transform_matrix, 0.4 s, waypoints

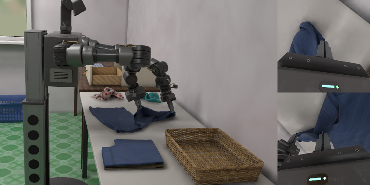R 491 -41 113, 34 25 -91, -92 -13 -38, 3. L 717 50 67, 36 -2 -93, 30 -94 14, 3. Base. Camera 246 -1867 666, 12 96 -24, 99 -11 6
right matrix: 0.215 -0.916 0.339 0.491 -0.960 -0.134 0.246 -0.041 -0.180 -0.378 -0.908 0.113; gripper: 0.003
left matrix: 0.884 0.301 0.358 0.717 0.331 -0.943 -0.022 0.050 0.331 0.138 -0.933 0.067; gripper: 0.003
base: 0.000 0.000 0.000

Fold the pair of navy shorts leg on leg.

right matrix: 0.194 -0.933 0.302 0.505 -0.967 -0.131 0.217 -0.051 -0.163 -0.334 -0.928 0.118; gripper: 0.004
left matrix: 0.773 0.489 0.404 0.736 0.542 -0.840 -0.020 0.069 0.329 0.234 -0.915 0.084
